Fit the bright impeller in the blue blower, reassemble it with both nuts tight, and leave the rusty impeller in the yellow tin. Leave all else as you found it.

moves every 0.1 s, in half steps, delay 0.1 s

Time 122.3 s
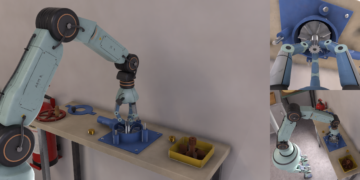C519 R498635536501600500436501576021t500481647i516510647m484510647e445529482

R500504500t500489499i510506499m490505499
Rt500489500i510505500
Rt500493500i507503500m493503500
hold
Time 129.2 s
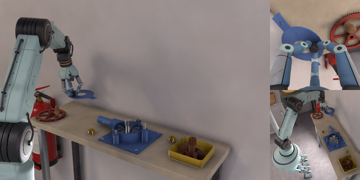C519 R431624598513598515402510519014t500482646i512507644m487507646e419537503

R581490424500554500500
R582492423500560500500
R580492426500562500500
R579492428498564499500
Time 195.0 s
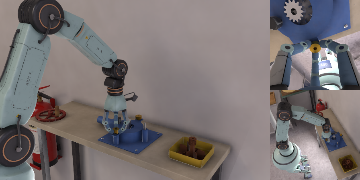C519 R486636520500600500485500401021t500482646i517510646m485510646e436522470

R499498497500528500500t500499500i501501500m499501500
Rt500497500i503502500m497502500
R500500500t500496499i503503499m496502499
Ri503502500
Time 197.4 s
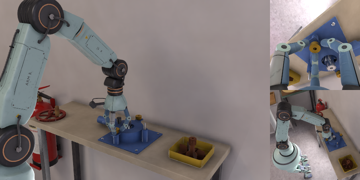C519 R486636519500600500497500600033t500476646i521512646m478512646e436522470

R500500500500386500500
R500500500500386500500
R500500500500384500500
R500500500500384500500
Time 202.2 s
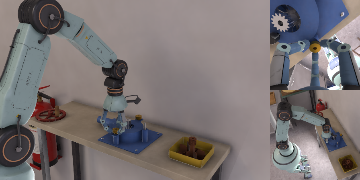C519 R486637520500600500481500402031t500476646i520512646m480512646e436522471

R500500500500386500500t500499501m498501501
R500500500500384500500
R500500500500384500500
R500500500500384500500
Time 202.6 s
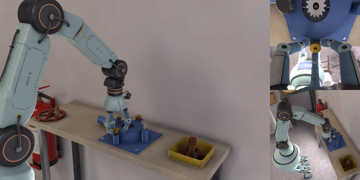C519 R486637520500600500562500421033t500475647i521513646m479513647e436522470

R500500500500384500500
R500500500499386502500
R500500500499386502500
R500500500500386500500
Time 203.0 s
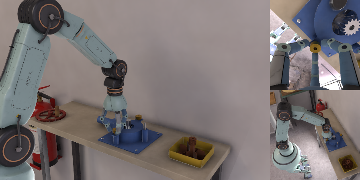C519 R486637520500600500600500496033t500475647i521513646m479513647e436522471

R500500500500384500500
R500500500500384500500
R500500500499384502500
R500500500499384502500
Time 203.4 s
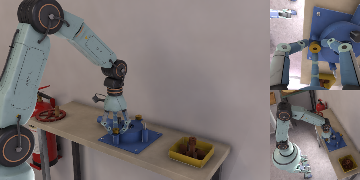C519 R486637520500600500568500574033t500475647i521513646m479513647e436522470

R500500500500384500500
R500500500500384500500
R500500500500384500500
R500500500500382500500
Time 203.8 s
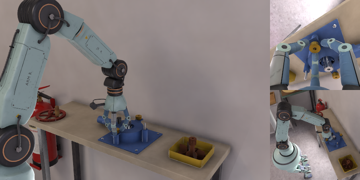C519 R486637520500600500487500599033t500475647i521513646m479513647e436522470

R500500500500384500500
R500500500500386500500
R500500500500384500500
R500500500500384500500
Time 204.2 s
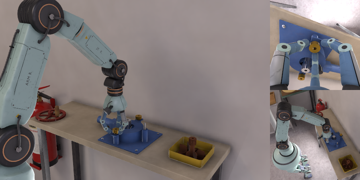C519 R486637520500600500416500554033t500475647i521513646m479513647e436522470

R500500500498384499500
R500500500498384499500t500505500i496498500m504497500
R500500500500384500500
R500500500500394500500t500505500i496498500m505497500
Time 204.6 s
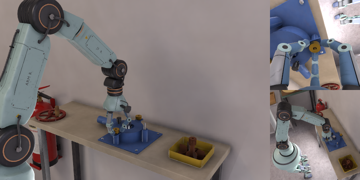C519 R486637520500600500405500470027t500479647i519511646m481511647e436522470

R500500500500438500500t500501500i496497500m505497500
Ri499499500m502499500
Rt500507497i494495497m508496496
R500500500500500500500t500513494i487491492m515492491
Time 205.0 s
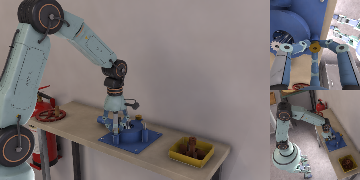C519 R486637520500600500416500445024t500479647i517511647m483509647e436522470

Rt500517492i482489489m519490488
R500500500500512500500
R500498500500554500500t500515493m518490490
R500498500500594500500
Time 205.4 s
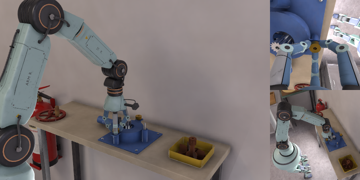C519 R486637520500600500408500461021t500481646i517509646m485510646e436522471

R501498498500612500500m516489490
R499498497500616500500
R498500499500614500500
R498498499500616500500
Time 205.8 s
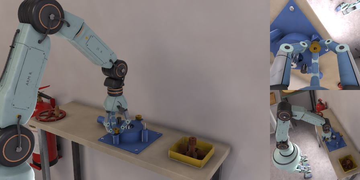C519 R486637520500600500410500543021t500481646i517509646m485509646e436522471

R498498499500616500500
R498498499500616500500
R498498499500616500500
R498498499500614500500
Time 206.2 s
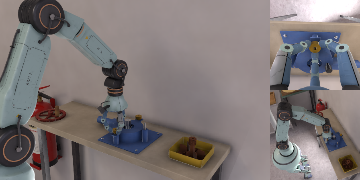C519 R486637520500600500475500597021t500481646i517509646m484509646e436522471

R498498499500614500500
R498498499500616500500
R498498499501616498500
R497498501501616498500i482491490m517488490
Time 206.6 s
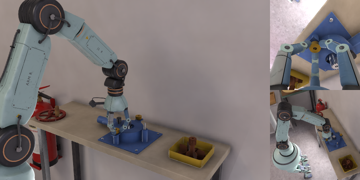C519 R486637519500600500557500582021t500481646i517509646m484509646e436522471

R497498501500616500500
R499498502502616501500
R499500502501616498500
R500498500501614498500
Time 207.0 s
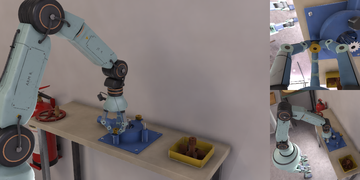C519 R486637519500600500600500509021t500481646i516510646m484509646e436522471

R500498500500614500500
R500500500500616500500
R499500502500616500500
R500498500501618498500
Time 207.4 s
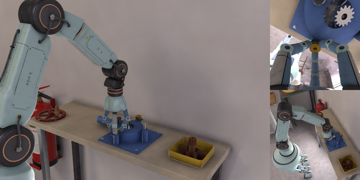C519 R486637520500600500571500430021t500481646i516510646m484509646e436522471

R500498500501616498500
R500498500500614500500
R500498500500610500500
R500500500500600500500t500510495i487493493m512491493
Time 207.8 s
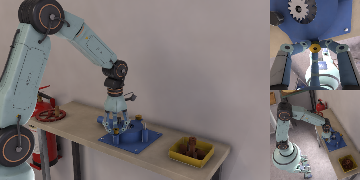C519 R486637520500600500494500400021t500481646i516510646m484509646e436522471

R500498500500562500500t500503499i496498499m504497499
R500498500500528500500t500499500i501501500m499501500
Rt500497500i503502500m497502500
Rt500496499i503502499m497502499
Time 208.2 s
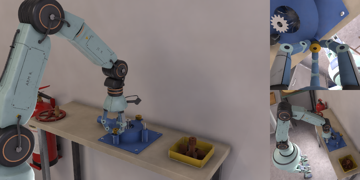C519 R486637520500600500465500406026t500479646i518511646m482511647e436522471

Rt500497500
Ri501501500m497501500
R500500500500490500500i501500501
R500500500500448500500t500499500i501500501
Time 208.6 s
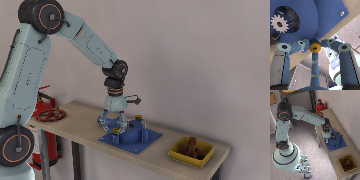C519 R486637520500600500468500405032t500476646i521512646m479512646e436522471

R500500500500406500500
R500500500500388500500
R500500500500384500500
R500500500500382500500
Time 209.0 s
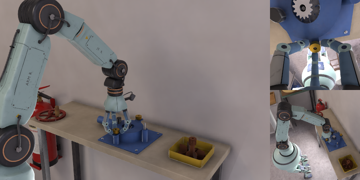C519 R486637520500600500543500410033t500475646i521512646m479512646e436522471

R500500500500384500500
R500500500500386500500
R500500500500384500500
R500500500499384502500
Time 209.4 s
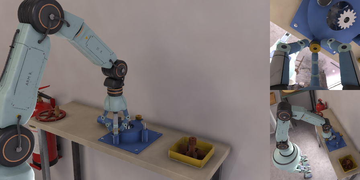C519 R486637520500600500597500475033t500475646i521512646m479512646e436522470

R500500500499386502500
R500500500500386500500
R500500500500382500500
R500500500500384500500
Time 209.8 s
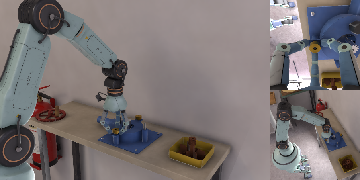C519 R486637520500600500581500558033t500475646i521512646m479512646e436522471

R500500500500386500500
R500500500500386500500
R500500500499384502500
R500500500499384502500
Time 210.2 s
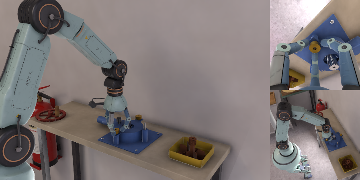C519 R486637520500600500508500600033t500475646i521512646m479512646e436522471

R500500500500384500500
R500500500500384500500
R500500500500384500500
R500500500500386500500
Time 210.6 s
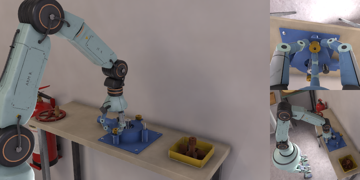C519 R486637520500600500429500571033t500475646i521512646m479512646e436522471

R500500500500384500500
R500500500500384500500
R500500500500386500500t500504500i496498500m504498500
R500500500500386500500
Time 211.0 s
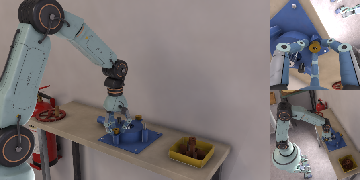C519 R486637520500600500400500492031t500476646i521512647m479512646e436522471

R500500500500394500500t500504500i496497500m504498500
R500500500500436500500t500504500i496497500m504498500
Rt500499500i500499500m504498500
Rt500503499i496497498m504498498
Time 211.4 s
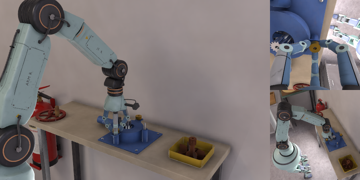C519 R486637520500600500416500445025t500479647i518510647m483510647e436522471

Rt500509496i488493494m511494494
R500500500500510500500t500511495i486491492m513493492
R500500500500552500500
R500500500500592500500m512493494
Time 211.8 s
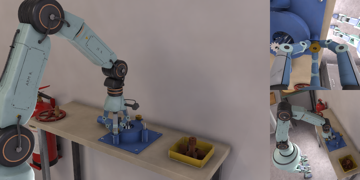C519 R486637520500600500408500460022t500481646i517509646m484509646e436522471

R500500500500608500500i487493493
R500500500500612500500t500511495i485492492m513492493
R500500500500612500500t500513495i483491491m515491492
R500500500500612500500t500514493i481490489m517490490
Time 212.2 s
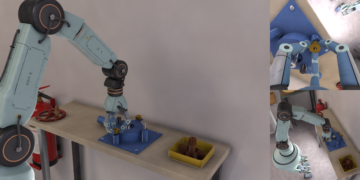C519 R486637520500600500408500540022t500481646i516509646m484509646e436522471

R498500499500612500500
R498500499500614500500
R500498500500612500500i482490490
R498498499500612500500
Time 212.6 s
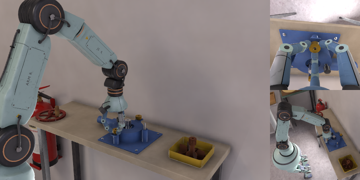C519 R486637520500600500469500595021t500481646i516510646m484509646e436522471

R498498499500614500500
R498498499500608500500
R498498499500586500500
R498498499500566500500
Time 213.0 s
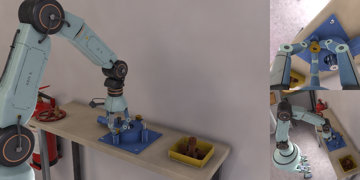C519 R486637520500600500543500590021t500481645i516510646m484509646e436522471

R498498499500558500500
R500498500500556500500
R500498500500556500500
R498498499500556500500t500511495i485490492m515491492
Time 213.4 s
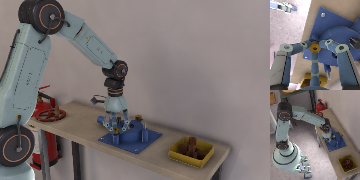C519 R486637520500600500577500564021t500481645i516510646m484509646e436522471

R497498501500554500500t500509497i488492494m512493494
R497498501500554500500
R500498500500556500500t500510495i485491492m514491492
R500500500500556500500t500512494i483490491m516490491
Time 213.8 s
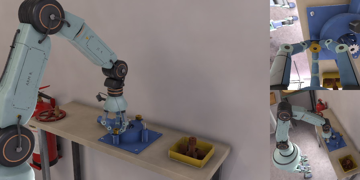C519 R486637519500600500596500527022t500481646i517509646m484510646e436522471

R499500502500556500500t500513493i481489489m517489489
R497498501500554500500m517489490
R499498502500556500500t500509496i487493493m511491493
R499498502500556500500t500510496i484492492m513490493
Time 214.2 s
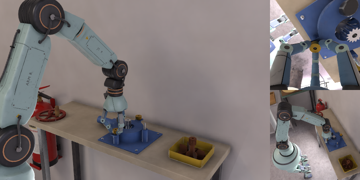C519 R486637519500600500599500486022t500481646i517509646m485510646e436522471

R499498502501556498500t500512495i482492491m514488491
R499498502501556498500t500513494i480491489m516487490
R499498502500556500500
R499498502500554500500i479493489m515486490
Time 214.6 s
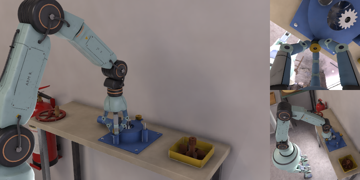C519 R486637519500600500585500447022t500481646i518507646m486512646e436522471

R500498500500540500500m513484490
R500498500500526500500i478496490m513481490
R500498500500520500500i477497490m512480490
R497498501500518500500
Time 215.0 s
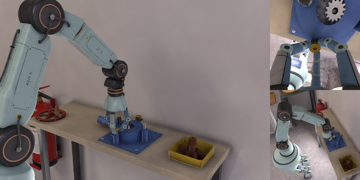C519 R486637520500600500570500428022t500481646i518506646m487513646e436522471

R500500500500496500500i477499490m511479490
hold
hold
hold
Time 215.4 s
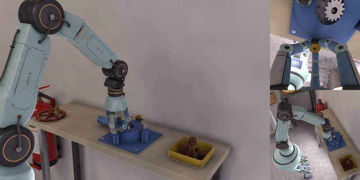C519 R486637520500600500572500430021t500481646i517508646m484510646e436522471

hold
Rt500510496i485496493m511489493
Rt500503499i495499498m503496498
Rt500499500i501500500m499501500
Rt500497500i503502500m497501500
R500500500t500495500i505504500m495502500
Rt500491500i507507500m491504500
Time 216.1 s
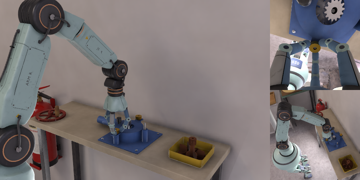C519 R486637520500600500571500430028t500477646i520509646m481512646e436522471

Rt500494500i505505500m494503500
hold
hold
R500498500
R500496500
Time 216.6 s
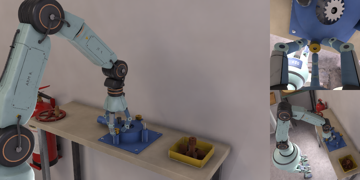C519 R486637520500600500571500430041t500472646i525514647m475515646e436522471

R499484502
R491472506
R473468523500498500500
R451472542
